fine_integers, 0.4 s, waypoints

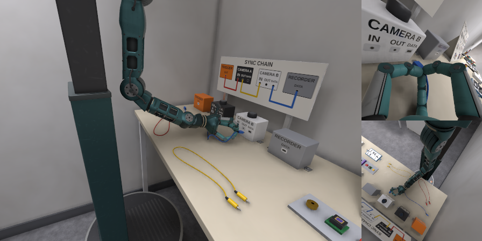R 436 -222 55, 60 -79 -13, -78 -61 10, 4, tips 0 -7 134, 9 5 138, -11 6 138. Base. Camera -155 -647 377, 51 77 -38, 85 -53 4
43608,-22168,5467,18103,-7857,15055,387,0,-715,13361,928,536,13774,-1112,642,13842,0,0,0

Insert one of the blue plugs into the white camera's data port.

45633,-22730,5692,18028,-7641,15390,0,0,-773,13464,280,137,13309,-362,192,13282,-1,0,0
